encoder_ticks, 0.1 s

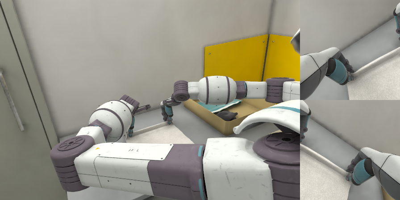R joints 100 23 -79 83 40 -71 62, 886 16 33, 0 1 -100, 100 2 0, 1, tips 22 44 154, 31 65 156, 5 65 155. L joints 105 47 -86 88 51 -57 53, 889 256 34, 0 0 -100, -100 -2 0, 0, tips 21 -45 154, 31 -64 155, 4 -61 154. Torso joints 406. Base. Camera -85 524 704, 83 -35 -44, -42 -90 -8
3186,2310,1150,2992,2502,1237,2759,1,22,44,154,31,65,156,5,65,155,3240,2583,1068,3049,2629,1401,2652,0,21,-45,154,31,-64,155,4,-61,154,406,0,0,2048

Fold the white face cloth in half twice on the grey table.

3191,2311,1153,2997,2508,1230,2757,0,26,80,138,28,38,144,7,52,148,3251,2585,1063,3054,2638,1395,2650,0,26,-82,137,28,-40,144,7,-49,148,406,0,0,2048
